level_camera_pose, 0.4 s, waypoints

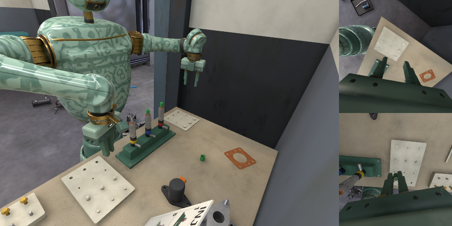R -176 391 391, 0 100 0, -36 0 -93, 13. L 128 311 814, 0 100 0, 93 0 -36, 45. Base. Camera 543, 3 52 85, 100 -6 0
R456598348500600500464500407013 L532578454500600500593500464045 B500500500

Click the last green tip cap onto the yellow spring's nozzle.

R464584365500600500464500407000
